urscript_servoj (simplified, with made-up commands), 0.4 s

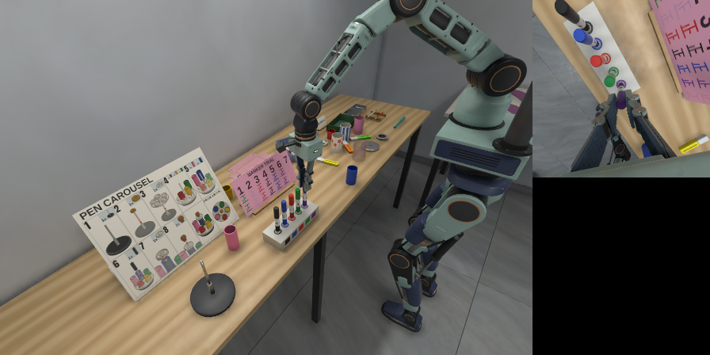R joints -36 51 22 87 -24 46 -8, 392 431 909, 1 -1 -100, 97 -26 1, 16. Torso joints 431. Base. Camera -34 1035 1491, 57 -57 -60, -74 -66 -8
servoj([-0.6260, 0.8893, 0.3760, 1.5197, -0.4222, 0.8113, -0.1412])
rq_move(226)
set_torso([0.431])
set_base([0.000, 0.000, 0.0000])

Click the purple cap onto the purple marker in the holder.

servoj([-0.6302, 0.9057, 0.3696, 1.5175, -0.4277, 0.7965, -0.1376])
rq_move(255)
set_base([0.000, 0.000, 0.0001])
